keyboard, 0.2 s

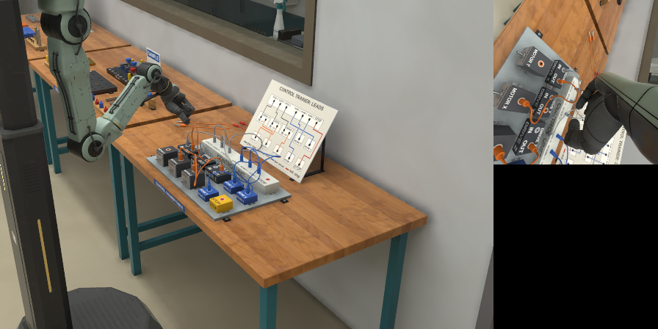R -207 879 2134, 65 73 -22, -3 31 95, 13, tips 22 34 129, 23 79 130, 8 53 89, -13 48 80. Base. Camera 1078, 0 44 90, 100 -1 0

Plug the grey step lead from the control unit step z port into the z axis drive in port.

B 29 0 0.0
